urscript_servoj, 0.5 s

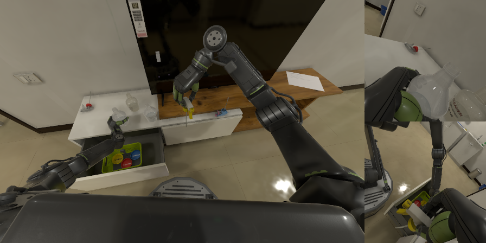R joints 68 13 -49 82 96 -102 -57, 439 -1 775, 0 -1 -100, -53 85 0, 14, tips 16 31 124, 21 61 125, 4 59 125, -12 56 122, -28 58 109. L joints 23 41 -57 60 130 45 24, 572 434 471, 92 -17 -35, -18 -98 1, 72, tips 16 -3 124, 21 -90 125, 4 -89 125, -12 -88 122, -27 -87 110. Torso joints 181. Base. Camera 93 4 1139, 57 2 -82, 4 -100 0
servoj([1.1944, 0.2342, -0.8560, 1.4269, 1.6689, -1.7838, -0.9879]) # right
rq_move(217) # right
set_thumb([0.016, 0.031, 0.124]) # right
set_index([0.021, 0.061, 0.125]) # right
set_middle([0.004, 0.059, 0.125]) # right
set_ring([-0.012, 0.056, 0.122]) # right
set_little([-0.028, 0.058, 0.109]) # right
servoj([0.3984, 0.7126, -1.0029, 1.0546, 2.2642, 0.7899, 0.4272]) # left
rq_move(64) # left
set_thumb([0.016, -0.003, 0.124]) # left
set_index([0.021, -0.090, 0.125]) # left
set_middle([0.004, -0.089, 0.125]) # left
set_ring([-0.012, -0.088, 0.122]) # left
set_little([-0.027, -0.087, 0.110]) # left
set_torso([0.181])
set_base([0.000, 0.000, 0.0000])

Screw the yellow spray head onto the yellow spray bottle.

servoj([1.1944, 0.2346, -0.8558, 1.4283, 1.6691, -1.7839, -0.9869]) # right
rq_move(255) # right
set_thumb([0.014, 0.051, 0.117]) # right
set_index([0.021, 0.051, 0.122]) # right
set_middle([0.005, 0.052, 0.122]) # right
set_ring([-0.012, 0.053, 0.121]) # right
servoj([0.3541, 0.7795, -0.9908, 1.1664, 2.2823, 0.8138, 0.4098]) # left
rq_move(110) # left
set_thumb([0.016, -0.026, 0.124]) # left
set_index([0.021, -0.077, 0.125]) # left
set_middle([0.004, -0.081, 0.124]) # left
set_ring([-0.012, -0.084, 0.122]) # left
set_little([-0.028, -0.091, 0.108]) # left
